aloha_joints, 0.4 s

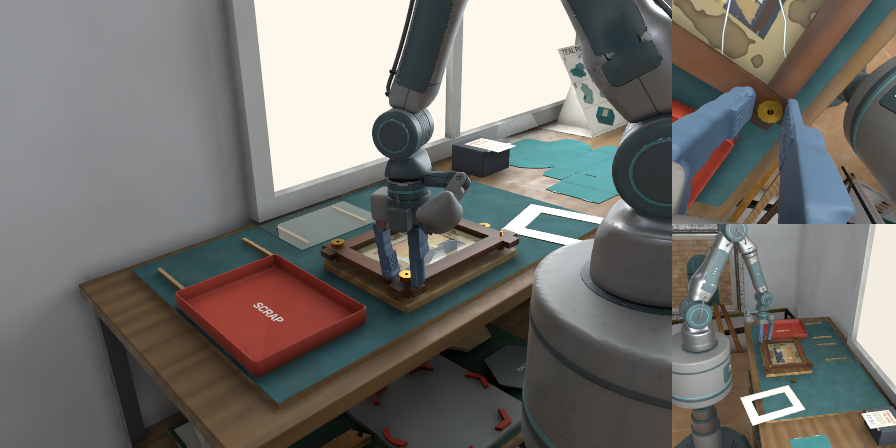R joints -34 25 138 0 21 -87, 313 193 72, -6 -4 -100, -85 -53 7, 32. Torso joints 227. Base. Camera -416 672 557, 83 -39 -40, -45 -89 -6
[-0.600, 0.430, 2.403, 0.001, 0.374, -1.526, 0.36, 0.227, 0.000, 0.000, 0.000]

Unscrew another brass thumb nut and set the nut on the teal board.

[-0.595, 0.426, 2.407, 0.152, 0.344, -0.723, 0.36, 0.227, 0.000, 0.000, 0.000]
